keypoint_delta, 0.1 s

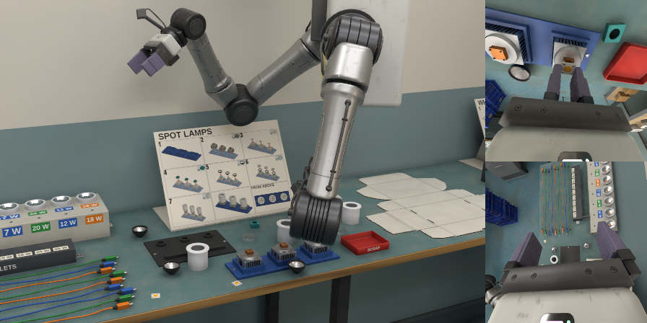R -258 253 1546, -67 60 -44, -49 10 87, 94. L 213 671 1448, 0 100 0, 91 0 41, 19. Base. Camera 746, 0 31 95, 100 -1 0

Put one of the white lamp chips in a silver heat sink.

L500504500496500498504500502
